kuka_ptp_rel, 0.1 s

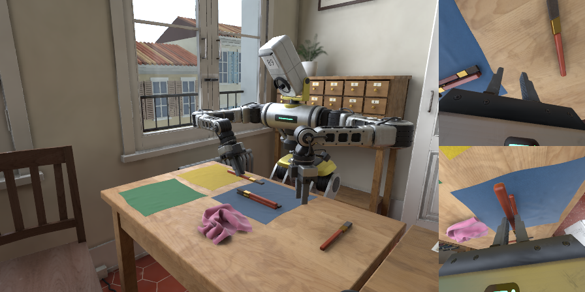R joints 84 40 -87 114 93 -62 -15, 396 -25 829, 3 50 -87, -100 6 0, 14. L joints 93 60 -93 107 91 -90 9, 428 275 824, 0 0 -100, 61 79 0, 36. Torso joints 273. Base. Camera 1200 690 1210, -67 -70 -24, -72 69 -1

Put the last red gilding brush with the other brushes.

R: PTP_REL {A1 -0.14, A2 -1.58, A3 -0.17, A4 -0.51, A5 -0.84, A6 0.19, A7 1.20}
R: GRIP(0.0)
L: PTP_REL {A1 -0.11, A2 1.30, A3 0.21, A4 -0.89, A5 -0.02, A6 -0.20, A7 1.56}
L: GRIP(38.6)
